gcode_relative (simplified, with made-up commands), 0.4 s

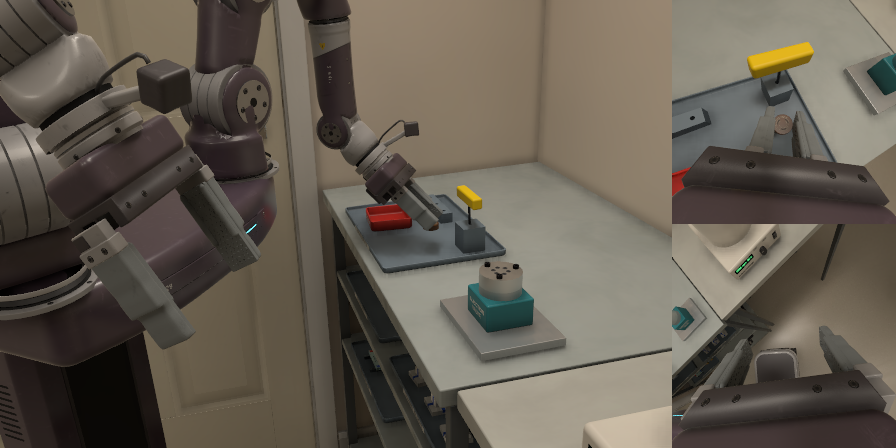R 321 -244 280, 47 11 -87, 8 -99 -8, 94. L 282 438 64, 72 4 -69, 6 -100 1, 27. Base. Camera 601 -594 503, -41 83 -38, 91 41 -7

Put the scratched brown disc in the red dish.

T1 G91 G1 X0.3 Y-0.3 Z-0.2
T2 G91 G1 X-34.3 Y33.1 Z-0.8 A0.0 B0.0 C8.0 S18.1
